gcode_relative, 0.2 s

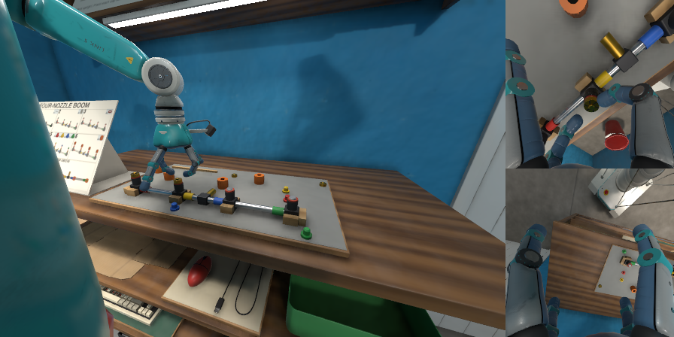R 418 -21 360, 0 0 -100, 0 100 0, 126, tips 0 -73 123, 72 0 123, 0 72 123, -72 0 123. L 273 479 81, 0 0 -100, 49 -87 0, 29, tips 0 21 111, 95 0 110, 0 -21 111, -95 0 109. Base. Head 47 19. Camera 140 68 234, 64 69 -33, 73 -68 0

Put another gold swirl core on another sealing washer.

T2 G91 G1 X27.6 Y5.0 Z4.6 A0.0 B0.0 C-3.3 S28.3
